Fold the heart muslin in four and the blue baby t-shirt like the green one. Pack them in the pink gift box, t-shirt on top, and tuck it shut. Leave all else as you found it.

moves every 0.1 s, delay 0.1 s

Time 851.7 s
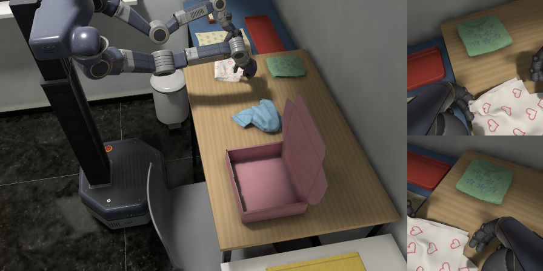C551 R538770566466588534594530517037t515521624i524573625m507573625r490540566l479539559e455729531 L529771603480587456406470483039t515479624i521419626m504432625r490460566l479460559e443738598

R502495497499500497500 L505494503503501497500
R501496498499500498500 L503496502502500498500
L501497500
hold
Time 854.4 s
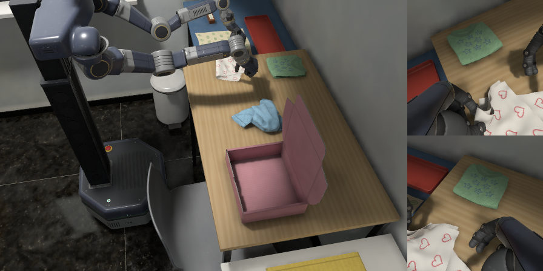C551 R540769566470589533595526517037t515521624i524573625m507573625r490540566l479539559e454729531 L532769601477590464404474497000t518459623i522444623m505470587r490460566l479460559e446734599

L501503493503510500500m501499494
L502503494503510500500m501499494
L502503494503510500500m500499495
L502504495503510500500m500498495
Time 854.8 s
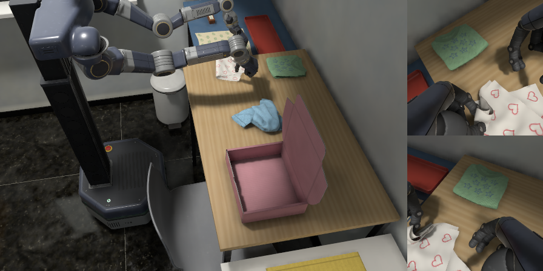C551 R540769566470589533595526517037t515521624i524573625m507573625r490540566l479539559e454729531 L533771598472592472404474511000t518459623i522445623m506468580r490460566l479460559e448730599

L502503495503510500500m500498495
L501502496503507500500m500497495
L500501498502504500500
hold
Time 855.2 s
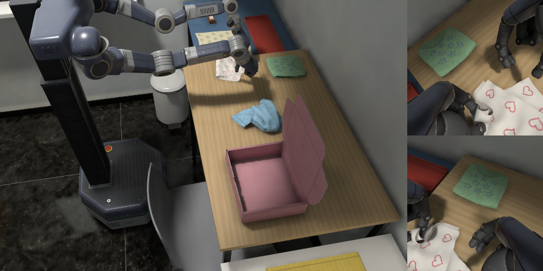C551 R540769566470589533595526517037t515521624i524573625m507573625r490540566l479539559e454729531 L534773597468593481407472523000t518459623i522445623m506465574r490460566l479460559e451725600

hold
hold
hold
R502500502501500496500 L498499499499500500500
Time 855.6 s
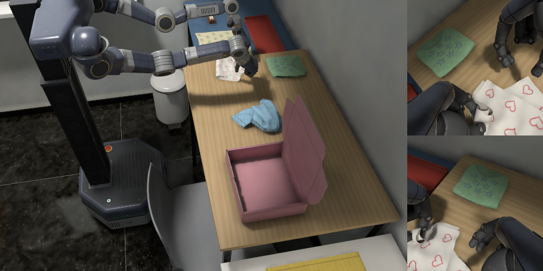C551 R540769566470589533595526517037t515521624i524573625m507573625r490540566l479539559e454729531 L535773597468593482407472524000t518459623i522445623m506464572r490460566l479460559e452724600

R506499506502502492500e496502505 L498499500497500500500
R509499509503503490500 L498499501496499499500
R511500510503504488500 L498499501495499499500
R512500511503504487500 L498499500495499500500
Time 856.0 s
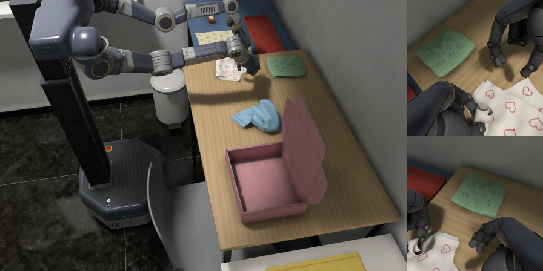C551 R544769569481591537598514515037t515521624i524573625m507573625r490540566l479539559e452730533 L535773597468592477407474525000t518459623i522445623m506464572r490460566l479460559e451724601

R513500512503504487500 L498499500495499500500
R512501513503504487500 L498499500495499500500
R511501515502505487500 L498500500495499500500
R510501516501505487500 L498499501495498499500
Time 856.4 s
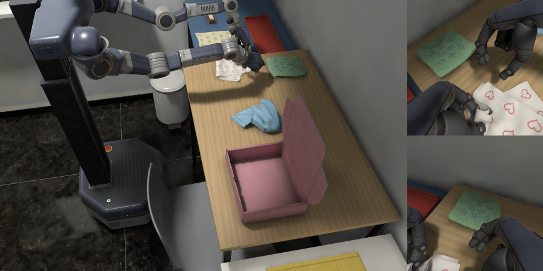C551 R550769575501591541599495509037t515521624i523573625m507573625r490540566l479539559e448734534 L535773597469590470406476525000t518459623i522445623m506464572r490460566l479460559e451724602

R509502516501505487500 L498499501495498499500
R509506514502505488500 L498499500495499500500
R507510512502504491500 L498499500495499500500
R503510506501502495500 L498499500496499500500
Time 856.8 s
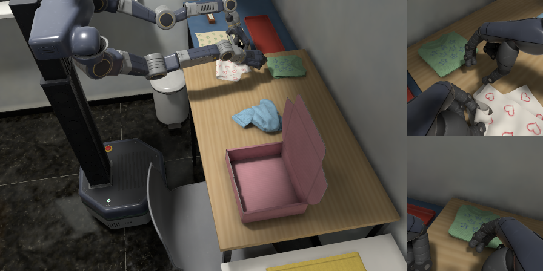C551 R555771582520588542597477501037t515521624i524573625m507573625r490540566l479539559e445736535 L535773597470588462406478525000t518459623i522445623m506464572r490460566l479460559e451724604

R500508501
L498499499
hold
hold
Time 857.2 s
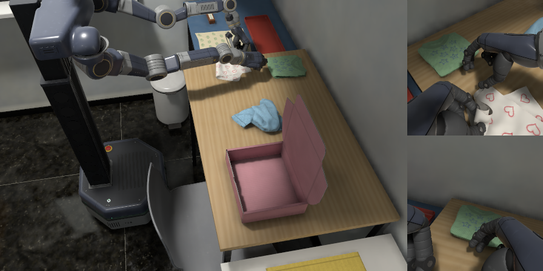C551 R556774583523587543597474500037t515521624i523573625m507573625r490540566l479539559e445737534 L535773597470586460405479525000t518459623i522445623m506464572r490460566l479460559e451724605

R499499499
R499500499
R497503499
R495506498
R495507498
R496506498
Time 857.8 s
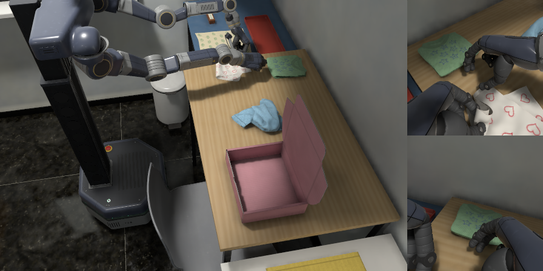C551 R556776583523587543597474500037t515521624i523573625m507573625r490540566l479539559e444738534 L535773597470587460405479525000t518459623i522445623m506464572r490460566l479460559e451723605

R498504499
R499501498
R499500493
R498500489
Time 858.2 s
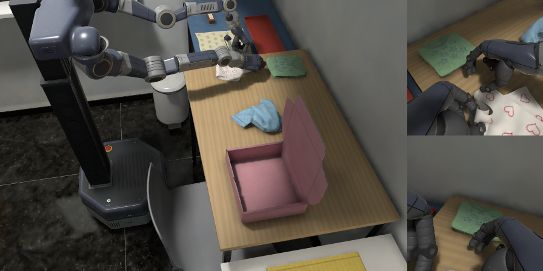C551 R555778583523587543597474500036t516521624i523573625m507573625r490540566l479539559e444739534 L535773597470587460405479525000t518459623i522445623m506464572r490460566l479460559e451723605

R497499485
R496499483
R496500483t498499500
R496500484
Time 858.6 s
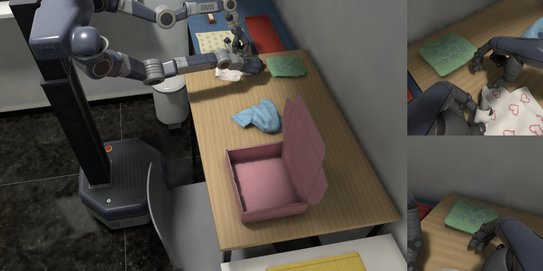C551 R554778577523587543597474500036t516522624i523573625m507573625r490540566l479539559e442742532 L535773597470587460405479525000t518459624i522445623m506464572r490460566l479460559e451723605

R495500485
R495500487
R496499493t498499501
hold
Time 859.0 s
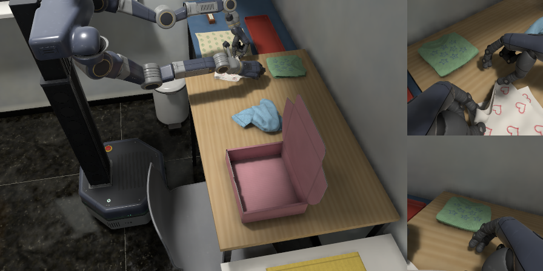C551 R553778571523587543597474500036t516522624i523573625m507573625r490540566l479539559e440745529 L535773597470587460405479525000t518459624i522445623m506464572r490460566l479460559e451723605

R499500500
Rt498498500
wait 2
R496500496500502500500
R493500493500504500500
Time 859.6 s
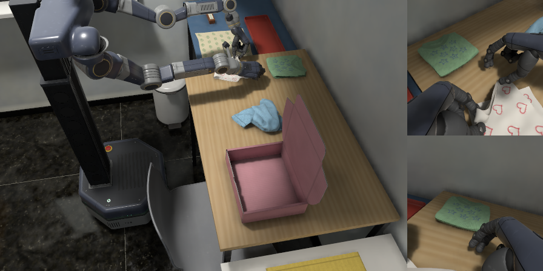C551 R553778571523587543597474500036t515521625i523573625m507573625r490540566l479539559e440745529 L535773597470587460405479525000t518459624i522445623m506464572r490460566l479460559e451723605

R491500491500505499500
R490500491500506499500t498498500
R489500491500507500500
R488501492500507500500
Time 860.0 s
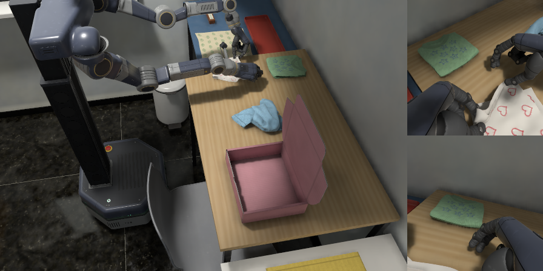C551 R550778567527587541596474493037t515521625i523573625m507573625r490540566l479539559e435748530 L535773597470587460405479525000t518459624i522445623m506464572r490460566l479460559e451723605

R488501493499507500500e487502506
R489500493499507500500
R491500495500505500500
R494500497500503500500
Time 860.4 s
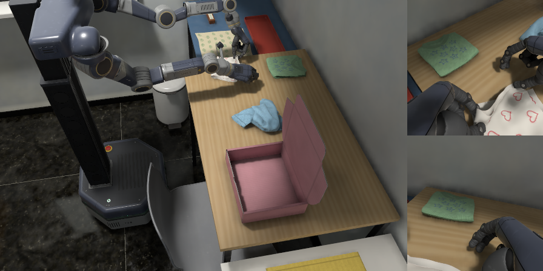C551 R545778564531587537595474483036t515521624i523573625m507573625r490540566l479539559e428750531 L535773597470587460405479525000t518459624i522445623m506464572r490460566l479460559e451723605

R496500498t498498500
hold
hold
hold
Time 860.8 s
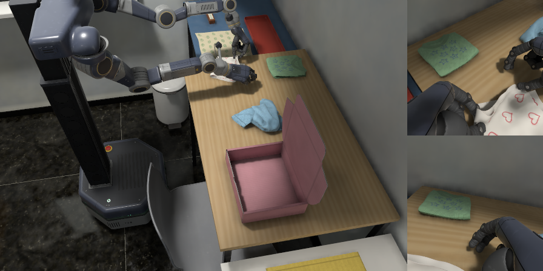C551 R544778563532587537594474480036t515521624i523573625m507573625r490540566l479539559e427751531 L535773597470587460405479525000t518459624i522445623m506464572r490460566l479460559e451723605

Rt498497500
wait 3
R500496500
R501492502
R503491506t500499500
R504494510t501501500
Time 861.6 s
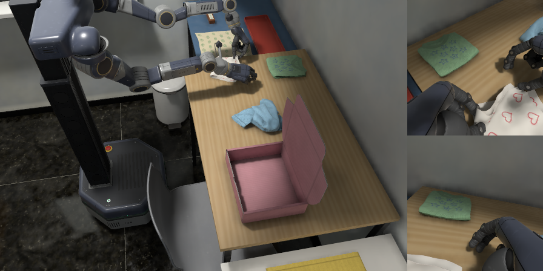C551 R544776564532588537595474480039t513519624i523573625m507573625r490540566l479539559e427750532 L535773597470587460405479525000t518459624i522445623m506464572r490460566l479460559e451723605

R503499509t502502500
R501504505
R500505501
R500505499
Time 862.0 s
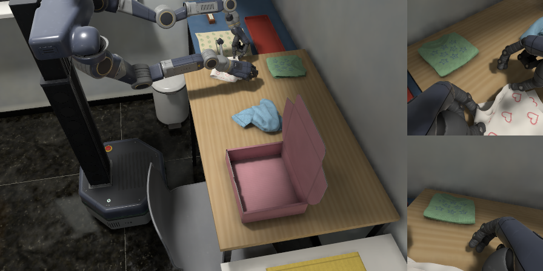C551 R546776568532588536595474481037t515520624i523573625m507573625r490540566l479539559e429748534 L535773597470587460405479525000t518459624i522445623m506464572r490460566l479460559e451723605

R499503499
hold
hold
hold
R498500497 L498499498
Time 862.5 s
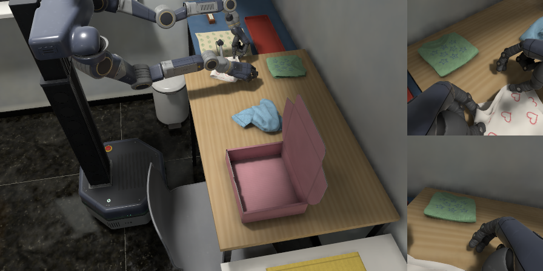C551 R546778568532587537595474480036t516522624i523573625m507573625r490540566l479539559e429749533 L535773597470587460405479525000t518459624i522445623m506464572r490460566l479460559e451723605

R497500495t499499500 L498499496
R495500493 L497499494
R494500492 L497499493
R494500491 L496499492
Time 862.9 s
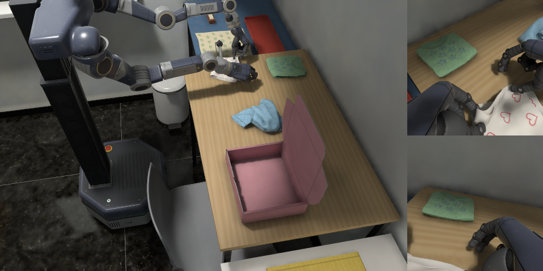C551 R544778566532587537595474480036t516522624i523573625m507573625r490540566l479539559e428750533 L534773596470587460405479525000t518459624i522445623m506464572r490460566l479460559e451724604

R494500491t498499500 L497499491
R494500491 L497499491
R494500492t498498500 L497499493
R494500493t497498501 L498499496
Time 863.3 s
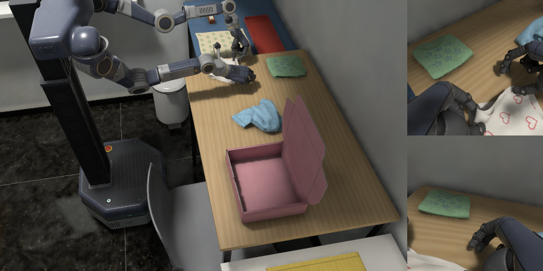C551 R542778562532587537595474480036t516522624i523573625m507573625r490540566l479539559e426752531 L534773592470587460405479525000t518459624i522445623m506464572r490460566l479460559e450726602

R495500495 L499499498
R496500497
hold
R498501499t498497500
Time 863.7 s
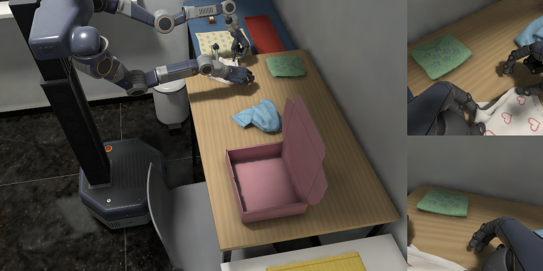C551 R541778561532587537595474480035t515522625i523573625m507573625r490540566l479539559e424753529 L534773592470587460405479525000t518459624i522445623m506464572r490460566l479460559e450727601

hold
Rt497496500
hold
R499500499t498501500i500497500m500496500
R499495499t499502500
R498490499499500501500t500501499i500501500m499500500
R494490499495500504500t501510498i500497500m499497499r500500499l500500499
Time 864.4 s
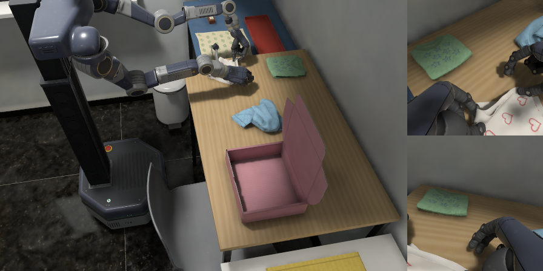C551 R540777560531588537595474480032t514523625i523571625m507570625r490540566l479539559e424753529 L534773592470587460405479525000t518459624i522445623m506464572r490460566l479460559e450727601

R490493499490499508500t502519495i499492498m500492497r500500497l500500498
R488496499488499510500t501502500i500499500m500498500r500500501l500500501
R487499498488499510500t500493502i500501501 L498499499
R487500498487498510500m500504502r500500502
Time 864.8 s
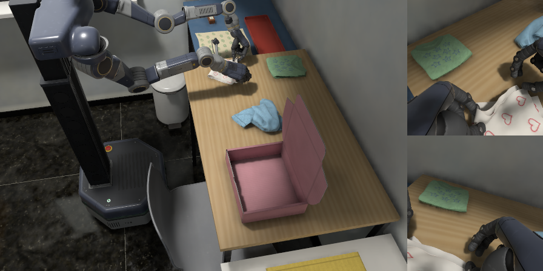C551 R537775559522594525597481484014t516536622i523566624m506565623r490540564l479539558e425751532 L534773592470587460405479525000t518459624i522445623m506464572r490460566l479460559e450727601

R488500499487498510500
R492501499487498510500
R495502500488497509500
R498501500491497506500t500499500
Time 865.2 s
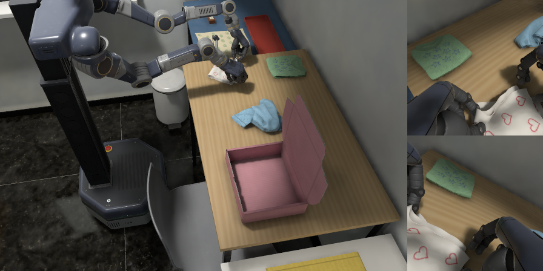C551 R532776558507600507599493489028t515525624i523569626m506569625r490540566l479539560e429747536 L534773592470587460405479525000t518459624i522445623m506464572r490460566l479460559e450727601

R499501499494498504500
hold
hold
R499499500
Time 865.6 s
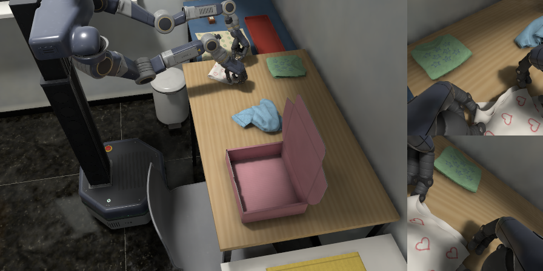C551 R531776558501600497600499493029t515525624i523569626m506569625r490540566l479539560e432744537 L534773592470587460405479525000t518459624i522445623m506464572r490460566l479460559e450727601

hold
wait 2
R500501501500495500500
R500502502500491500500e501500501
R499503502500490500500
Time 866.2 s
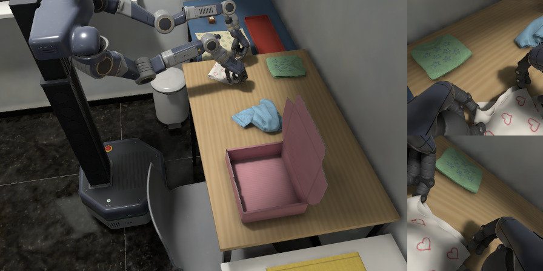C551 R531776559501600497600499496029t515525624i523569626m506569625r490540566l479539560e432744537 L534773592470587460405479525000t518459624i522445623m506464572r490460566l479460559e450727601

R499504503500491500500
R499506501500494500500
R499506500
R499504499
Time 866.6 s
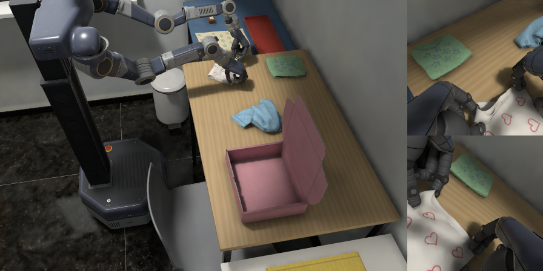C551 R531778560501600497600499508029t515525624i523569626m506569625r490540566l479539560e432745537 L534773592470587460405479525000t518459624i522445623m506464572r490460566l479460559e450727601

hold
hold
hold
Rt500509500i500491500m500492500
Rt501508498i500496499m500497499l500500499
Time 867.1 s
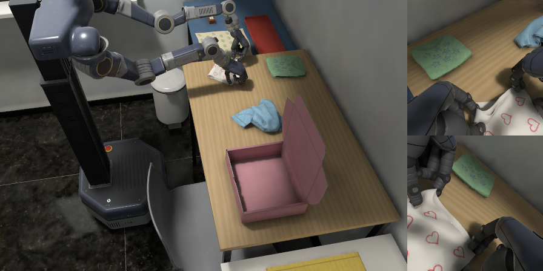C551 R531779560501600497600499509029t515524624i523569626m506569625r490540566l479539560e432745536 L534773592470587460405479525000t518459624i522445623m506464572r490460566l479460559e450727601

Rt502525493i499488497m500489496r500500498l500500498
Rt504537483i498482493m499483492r500500497l501500497
Rt504535482i497481493m499482492r500500497
Rt503522487i498486494r500500497l501501497
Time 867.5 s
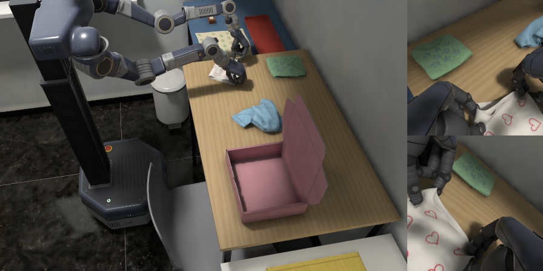C551 R531780560501600497600499508000t516547619i523556623m506557621r490540564l479539558e432745536 L534773592470587460405479525000t518459624i522445623m506464572r490460566l479460559e450727601

Rt504520489i497484494m500491497r500500497
Rt504520488i498483493r500500497l500500498
Rm499491496r500500497l500500498
Rt502518491i497484494m499492497l500500498
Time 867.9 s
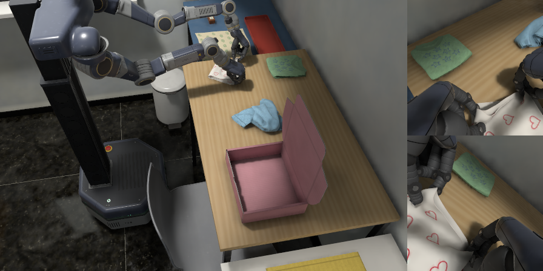C551 R531780560501600497600499508000t517551618i523556624m506551620r490540561l479540555e431745536 L534773592470587460405479525000t518459624i522445623m506464572r490460566l479460559e450727601

Rt501511495i496489496m500496499r500501497l500501498
Rt501505499i497492498m501499501l500501498
Rt501500501i498494498m500501501
Rt500496503i498496499m500502502r499501499l500501499
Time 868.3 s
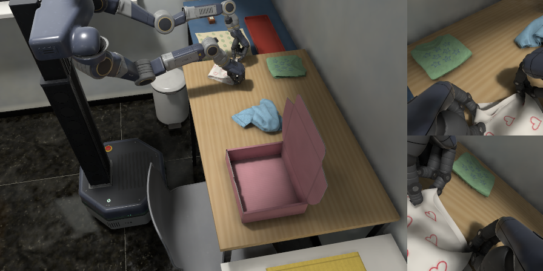C551 R531780560501600497600499508000t516553618i524554624m505549621r490541558l479541552e431745536 L534773592470587460405479525000t518459624i522445623m506464572r490460566l479460559e450727601

Rt500494503m501503502l500501499
Rt501505498i497490497m500497499r499502500l500501500
Rt503518489i496483493m500491495l500500501
Rt504524484i495480490m499488493r500501500
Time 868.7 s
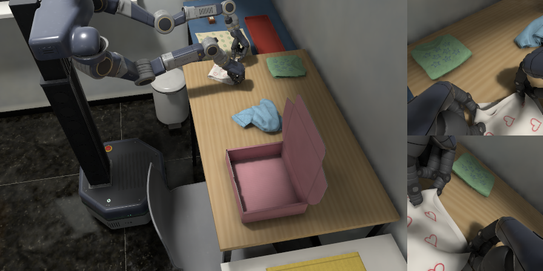C551 R531779560501600497600499508000t516552619i524555625m506549622r490542557l478542551e431745536 L534773592470587460405479525000t518459624i522445623m506464572r490460566l479460559e450727601

Rt504525484i495479490l500500499
Rr500501499
Rm499494497
hold
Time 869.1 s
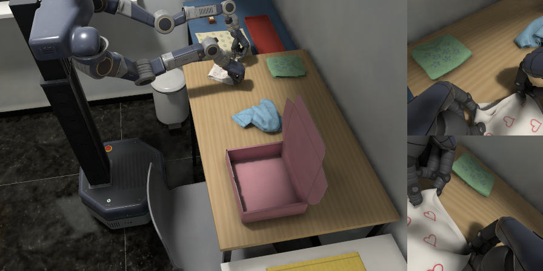C551 R531779560501600497600499508000t516554618i524554625m505542618r490543556l478542551e431745536 L534773592470587460405479525000t518459624i522445623m506464572r490460566l479460559e450727601

Ri495479490
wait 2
R498499499
R498496499
R498493499
R498490498
R497490498m500495498
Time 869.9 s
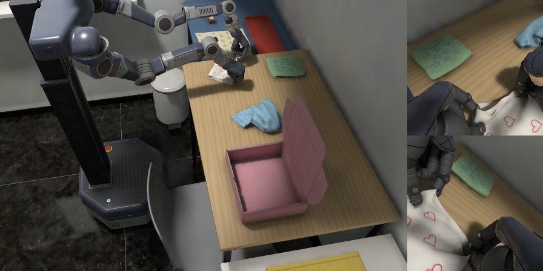C551 R531778560501600497600499508000t516555618i524554625m505542617r490543556l478542551e431745537 L534773592470587460405479525000t518459624i522445623m506464572r490460566l479460559e450727601

R497491498
R497494499t505522485
hold
R499499499
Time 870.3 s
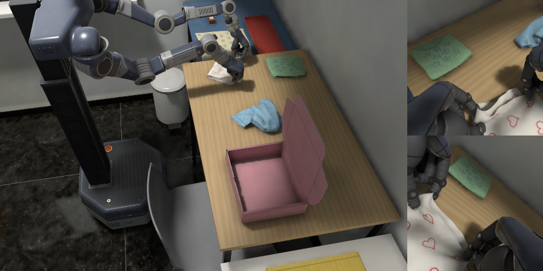C551 R530775559501600497600499508000t515557617i523550624m505541618r490543556l478542551e431745537 L534773592470587460405479525000t518459624i522445623m506464572r490460566l479460559e450727601

hold
Rt505520487
R502499498t504512492i497489494m500499500r500499501l500499501
R505499497t501489503i500505500m500514505r500499502
R507500496t501468508i502516502m501529508r500496506l501497505
R507500496t500462508i501523502m501531508r500499505l501499505
